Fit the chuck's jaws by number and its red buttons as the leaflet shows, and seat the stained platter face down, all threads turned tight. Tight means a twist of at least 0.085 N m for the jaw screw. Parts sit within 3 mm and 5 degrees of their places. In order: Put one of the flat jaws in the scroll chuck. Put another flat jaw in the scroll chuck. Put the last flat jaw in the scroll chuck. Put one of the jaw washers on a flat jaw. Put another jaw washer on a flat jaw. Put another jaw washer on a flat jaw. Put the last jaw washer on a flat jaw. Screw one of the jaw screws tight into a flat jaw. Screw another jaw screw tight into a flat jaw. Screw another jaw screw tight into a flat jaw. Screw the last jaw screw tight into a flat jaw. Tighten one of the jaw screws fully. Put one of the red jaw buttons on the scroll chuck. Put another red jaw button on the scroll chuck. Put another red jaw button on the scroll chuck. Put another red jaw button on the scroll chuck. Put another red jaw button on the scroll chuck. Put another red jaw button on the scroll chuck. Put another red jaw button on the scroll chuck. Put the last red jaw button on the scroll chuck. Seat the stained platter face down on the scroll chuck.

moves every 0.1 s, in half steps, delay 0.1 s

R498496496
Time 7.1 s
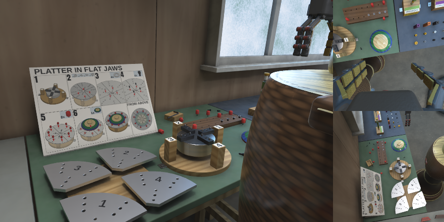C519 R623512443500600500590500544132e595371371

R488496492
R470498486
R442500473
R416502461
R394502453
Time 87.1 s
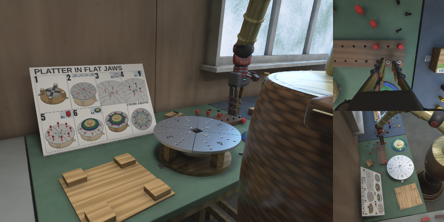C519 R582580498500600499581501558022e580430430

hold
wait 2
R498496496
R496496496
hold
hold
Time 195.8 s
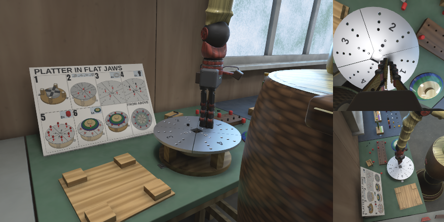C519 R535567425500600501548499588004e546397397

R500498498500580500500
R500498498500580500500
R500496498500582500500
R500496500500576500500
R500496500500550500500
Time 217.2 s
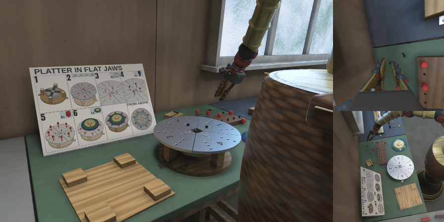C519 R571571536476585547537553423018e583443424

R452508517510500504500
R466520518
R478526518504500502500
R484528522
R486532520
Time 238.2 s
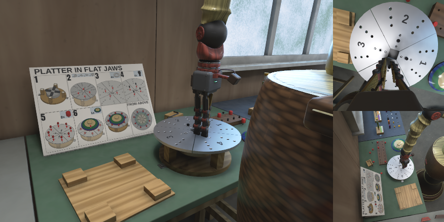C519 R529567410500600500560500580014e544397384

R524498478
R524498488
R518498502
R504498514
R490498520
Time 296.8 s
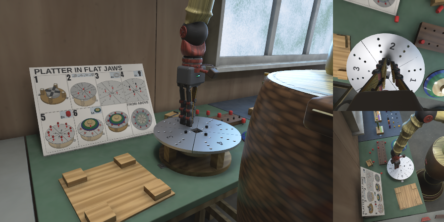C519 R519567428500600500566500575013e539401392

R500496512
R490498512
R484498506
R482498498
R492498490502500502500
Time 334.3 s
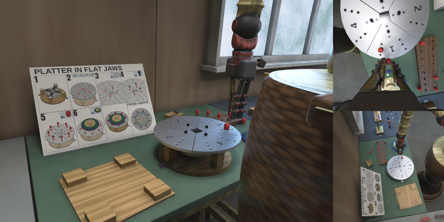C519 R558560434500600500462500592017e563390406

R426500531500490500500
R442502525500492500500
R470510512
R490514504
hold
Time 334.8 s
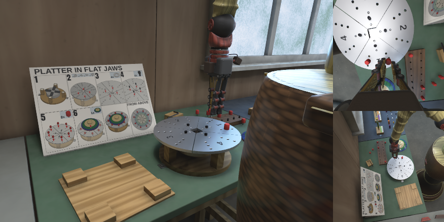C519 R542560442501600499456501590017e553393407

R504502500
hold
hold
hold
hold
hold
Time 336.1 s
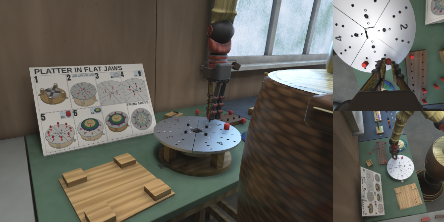C519 R542565442500600499456501590017e552396409

hold
hold
R502496498502500500511
hold
hold
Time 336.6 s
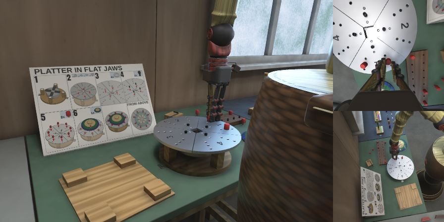C519 R542567442500600500456500590017e552398410

hold
hold
hold
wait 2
R500480498
R498462504
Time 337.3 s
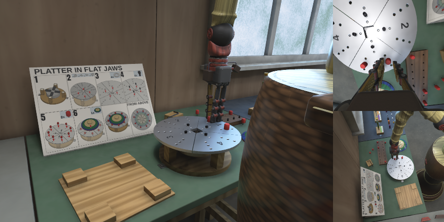C519 R542567442500600500456500590028e552398410

R488456526
R477466550
R463480578
R455494592
R459514586
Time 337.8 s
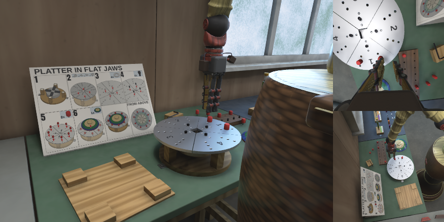C519 R538559451500600500456500590028e551395408

R467530568
R482548538500500500503
R492558516
R500562502502500502503
R502558498
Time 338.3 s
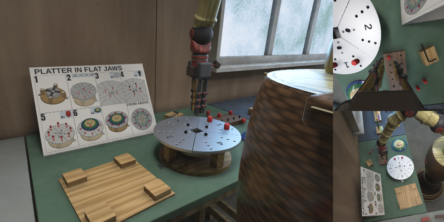C519 R531568466501600498456502590028e547408416

R504546496
R502532498
hold
R502502498
hold
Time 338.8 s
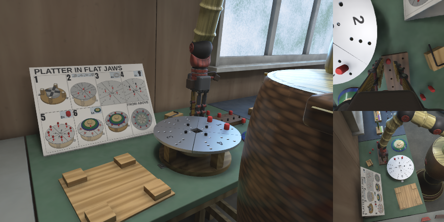C519 R531579466500600499456501590031e546416420

R502498496
hold
hold
hold
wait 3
R500508498
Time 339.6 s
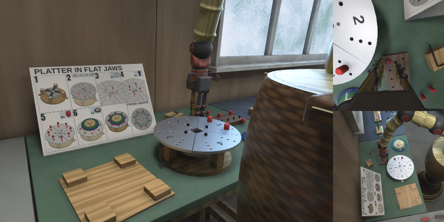C519 R531579466500600499456500590031e546416420

R498518498
R498524498
R498518500502500500500
R500508500
hold
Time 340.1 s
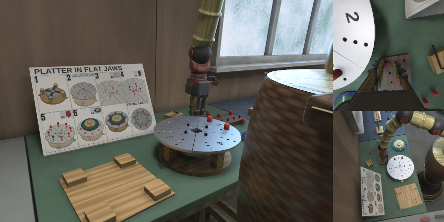C519 R530584466500600500456500590031e545420422

hold
R502496498500502500483
hold
R500498498500500500500
hold
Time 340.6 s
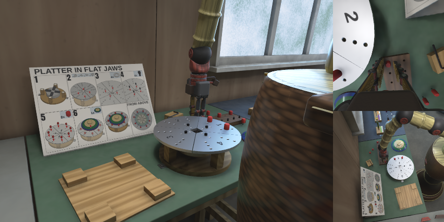C519 R531584466500600500457500590029e545420422

hold
R502496498
hold
hold
R502496498500500500497
hold
hold
R500498498
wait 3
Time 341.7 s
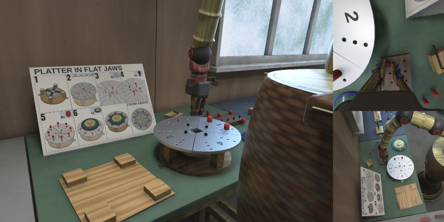C519 R531584466500600500456500590016e545420422

R502476498
R502452498
R500418496
R500402486500498500500
R500392470500496500500
R503400450498494500500
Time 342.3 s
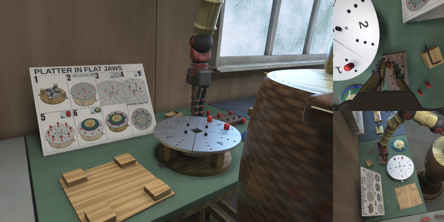C519 R531571465500600501456499590016e546409417

R501426426498492500500
R499456404498492500500
R499482384498492498500
R501492378498492498500
R501496372498492500500
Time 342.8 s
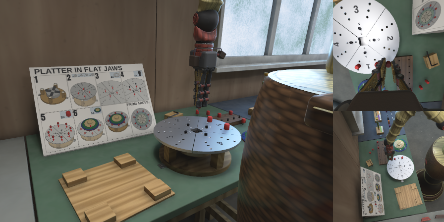C519 R530555446500600500451500587016e546391403

R503496374498494500500
R503496374498494500500
R503498374498492500500
R503498376498492500500
R503500384498492500500
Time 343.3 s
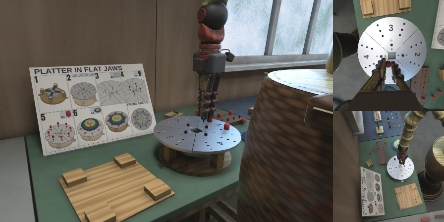C519 R530555414501600500445500584016e541384393

R503506408
R505514436498496500500
R504520462
R504526480500498500500
R502522492
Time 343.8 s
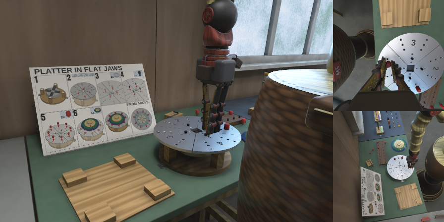C519 R530558394501600499442501581016e534385389

R502512498
hold
hold
hold
hold
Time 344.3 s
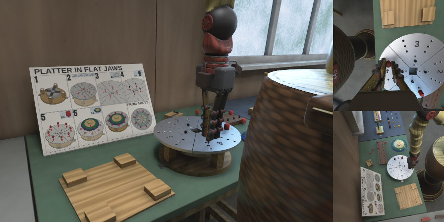C519 R530561393501600500441501581016e532388391

hold
R504498502
hold
hold
hold
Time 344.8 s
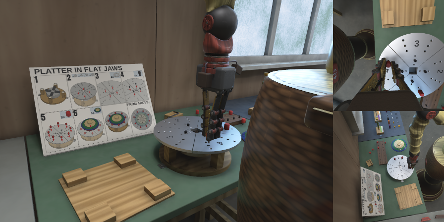C519 R530562393500600500441501581016e532388391

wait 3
R500504498
R500512498
R500520498
R502522498
hold
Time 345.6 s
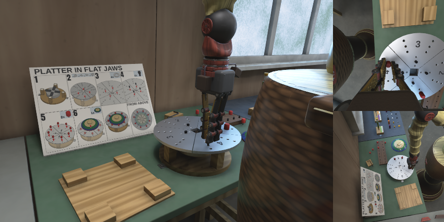C519 R530564393501600500441501581016e530391392

hold
hold
R504498498
hold
R502498500500500500512
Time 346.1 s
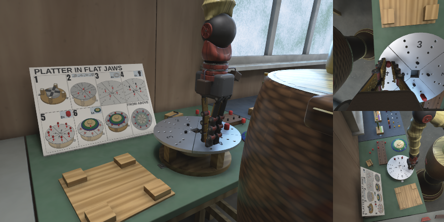C519 R530566393500600500441500581016e529392394

hold
hold
R504498498
hold
hold
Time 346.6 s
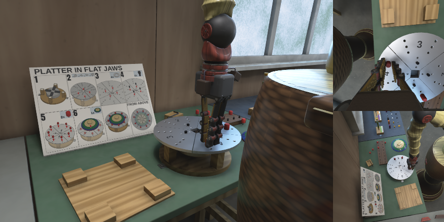C519 R530566393501600500441501581023e529393394

hold
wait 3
R502476500
R504458506
R512454536500504500500
R525470568498510500500
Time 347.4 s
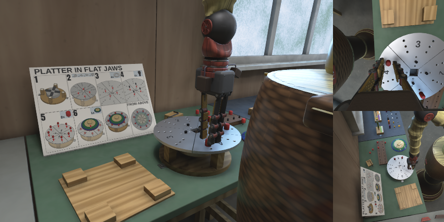C519 R530562393500600500441500581029e531389391

R533484600498512500500
R537494614500514500500
R537498618500514500500
R539498616502514500500
R539498616502516500500
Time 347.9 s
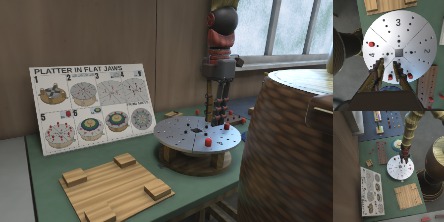C519 R537559417500600499449501586029e546387398

R539498616502516500500
R537498618502514500500
R537496620502514500500
R539498618502514498500
R539498618502514498500
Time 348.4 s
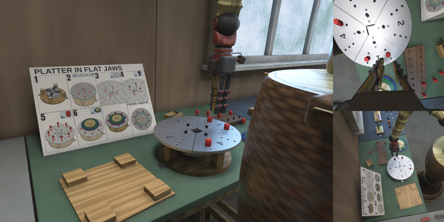C519 R547559446499600499461501592029e557393407

R537498616502514498500
R537496616502514500500
R535496616502516500500
R537498616502516500500
R535504612502514500500
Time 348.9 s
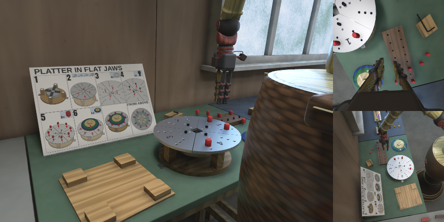C519 R556559476500600498473501596029e565403417

R533512604502514500500
R525538584502514498500
R519562564504514498500
R512578540502512498500
R508574526504510500500
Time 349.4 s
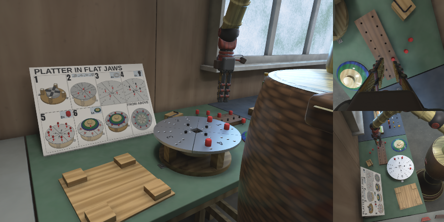C519 R564566501500600498485502599029e570422427

R504556512
R500538502
R498514498502500500500
hold
R498496498
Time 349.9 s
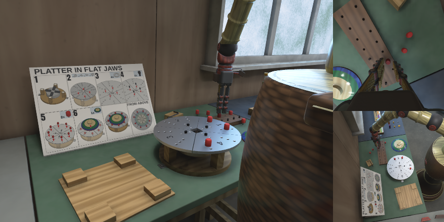C519 R566579505500600499489501599029e570434432

hold
hold
hold
hold
R498494494
R496494494
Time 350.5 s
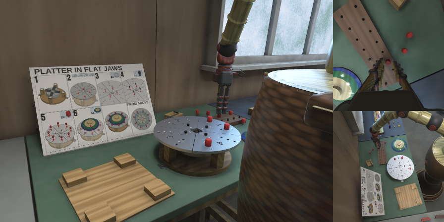C519 R565580505500600499489501599029e570434432

hold
hold
hold
hold
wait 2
R500508498
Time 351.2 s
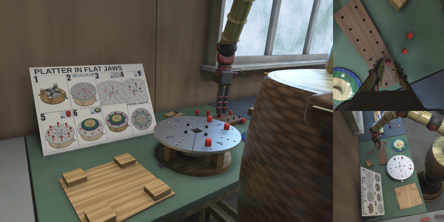C519 R565579504500600499489501599029e570434431

R502520498502500500500
R502524496
R500516496
R500508496
hold
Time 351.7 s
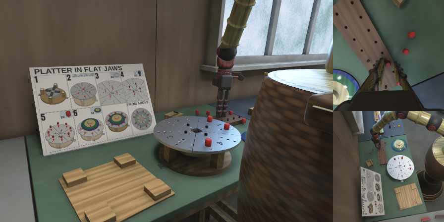C519 R565584504500600500489500599029e570437432

hold
R498496498502500500486
R498496498
hold
hold
R500496496
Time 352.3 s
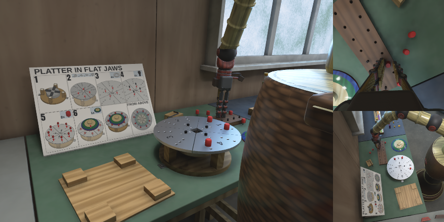C519 R565584505500600501489499599025e570437432

hold
hold
R500496496500500500497
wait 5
R498476498
R498452496
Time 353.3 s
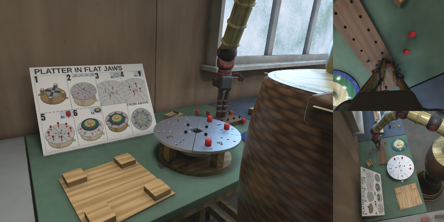C519 R565584504500600500489500599016e570437432

R494422488500496500500
R488406474500490500500
R480396462500484498500
R477398452498482498500
R467420436498482500500
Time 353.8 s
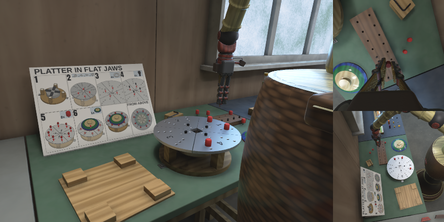C519 R563565499500600501482499598016e569421427

R459446422498482500500
R451476403498482500500
R445488393498482500500
R445496387498482500500
R445496387498482500500
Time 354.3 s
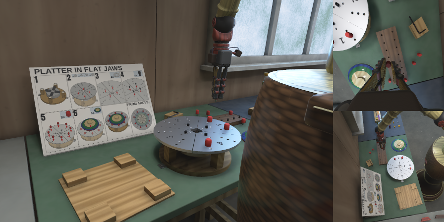C519 R552556478500600501467499594016e563403416

R445496389498482500500
R445496387498482500500
R445496389498482500500
R445496389498482502500
R447498389498484502500
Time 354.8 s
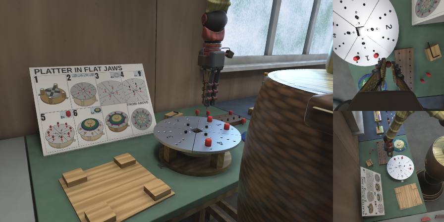C519 R538555451501600501453500588016e552393406

R447496389498484502500
R447498389498482500500
R447496391498482500500
R447498389498482500500
R447496391498482502500
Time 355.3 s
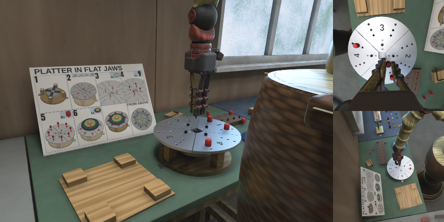C519 R524555423501600500440500580016e540387394

R449498391498482502500
R453498400498484502500
R463508418498486500500
R473518442498488502500
R486528470
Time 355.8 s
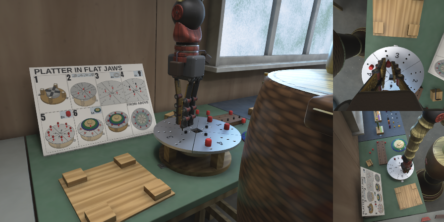C519 R511557399501600500429501571016e527385382

R496528488
R502516500
R502504500500500500500
hold
hold
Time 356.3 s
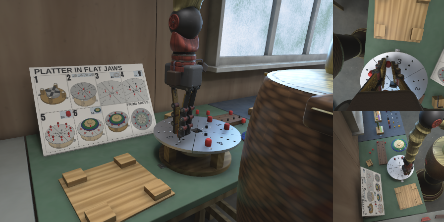C519 R510562397501600499428501569016e523389383

hold
hold
hold
R506498502
R506498502
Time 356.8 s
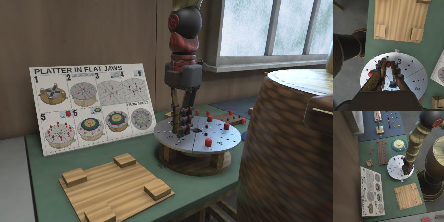C519 R510562397501600499428501569016e523389383

hold
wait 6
R504496498
hold
hold
hold
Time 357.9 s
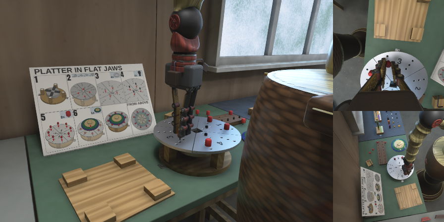C519 R510562397501600499428501569016e523389383

R502504498
R500512498
R500520498
R502520500
R504512498
hold
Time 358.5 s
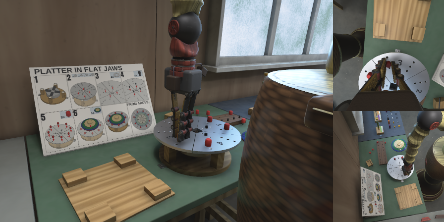C519 R510565397501600499428501569016e521393385

hold
hold
hold
R504498498500500500512
hold
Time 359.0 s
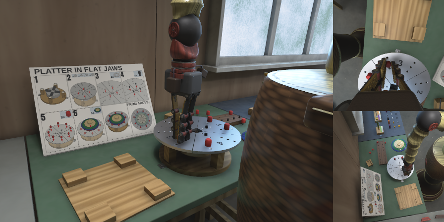C519 R510566397500600500428501569016e521393385

hold
hold
hold
hold
hold
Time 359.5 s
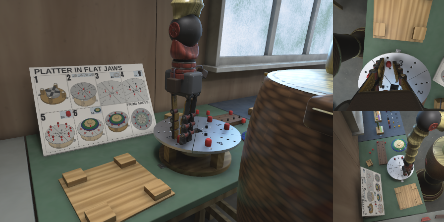C519 R510566397501600499428501569029e521393385

hold
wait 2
R502478502
R504460512500502500500
R512460544500506502500
R523478578500510500500
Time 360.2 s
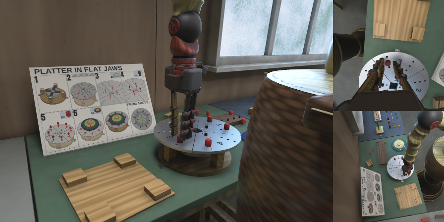C519 R510563398501600500428501570029e523390384

R529492608500512500500
R531496618500512500500
R531498618500514500500
R531496616502514500500
R531496614502512498500
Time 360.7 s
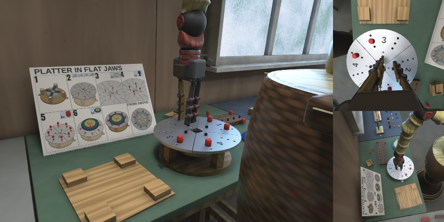C519 R516560423500600499436501576029e534391394

R531496616502512498500
R531498618502512500500
R531500618502512500500
R531498618502512500500
R531496616502514500500
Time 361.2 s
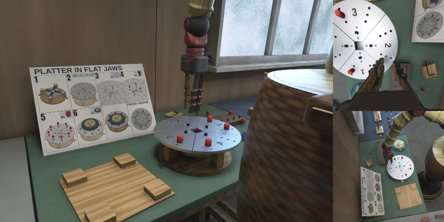C519 R524560452500600499444501583029e543398406

R531496616502514500500
R531496616502514500500
R531498616502512498500
R529498616502512498500
R529498616502512500500
